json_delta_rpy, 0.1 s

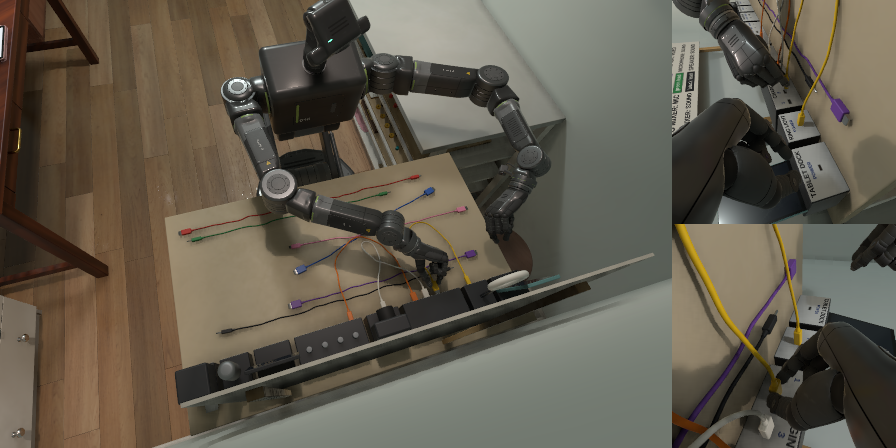R 722 172 37, 76 1 -65, -2 100 0, 4, tips 16 34 124, 15 61 126, 6 45 63, -10 43 56, -22 41 51. L 670 383 99, 78 -1 -63, 0 100 0, 5, tips 15 -33 124, 16 -61 126, 6 -44 74, -10 -40 66, -21 -39 60. Base. Camera 896 -228 997, -39 18 -90, 30 95 6

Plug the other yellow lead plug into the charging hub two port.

{"right": {"position": {"x": 2.1, "y": -0.4, "z": 0.1}, "grip": 0.00}}
